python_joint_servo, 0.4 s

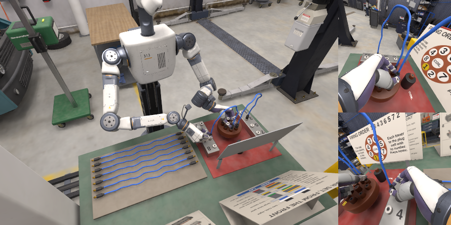R joints 51 23 -80 100 3 -41 124, 555 121 88, 13 82 -56, 99 -11 7, 1, tips 17 35 123, 16 58 125, 7 45 63, -10 43 56, -22 41 51. L joints 21 22 -35 116 -33 -104 129, 570 246 129, 79 3 -61, 1 -100 -5, 1, tips 16 -36 123, 16 -59 125, 7 -45 63, -10 -43 56, -22 -42 51. Torso joints 788. Base. Camera 1010 -290 902, -63 26 -73, 41 91 -4
right.servo_j([0.899, 0.393, -1.399, 1.740, 0.048, -0.716, 2.160])
right.gripper.move(0.001)
right.move_thumb(0.017, 0.035, 0.123)
right.move_index(0.016, 0.058, 0.125)
right.move_middle(0.007, 0.045, 0.063)
right.move_ring(-0.010, 0.043, 0.056)
right.move_little(-0.022, 0.041, 0.051)
left.servo_j([0.370, 0.380, -0.618, 2.023, -0.568, -1.808, 2.245])
left.gripper.move(0.001)
left.move_thumb(0.016, -0.036, 0.123)
left.move_index(0.016, -0.059, 0.125)
left.move_middle(0.007, -0.045, 0.063)
left.move_ring(-0.010, -0.043, 0.056)
left.move_little(-0.022, -0.042, 0.051)
torso.move(0.788)
base.move(0.000, 0.000, 0.000)

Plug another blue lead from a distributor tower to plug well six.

right.servo_j([0.869, 0.378, -1.400, 1.704, 0.031, -0.697, 2.159])
right.gripper.move(0.000)
right.move_thumb(0.020, 0.071, 0.104)
right.move_index(0.024, 0.021, 0.103)
right.move_ring(-0.011, 0.043, 0.056)
right.move_little(-0.021, 0.041, 0.051)
left.servo_j([0.357, 0.365, -0.625, 1.977, -0.572, -1.779, 2.273])
left.gripper.move(0.000)
left.move_thumb(0.021, -0.072, 0.103)
left.move_index(0.024, -0.022, 0.103)
left.move_ring(-0.010, -0.043, 0.055)
left.move_little(-0.021, -0.042, 0.051)
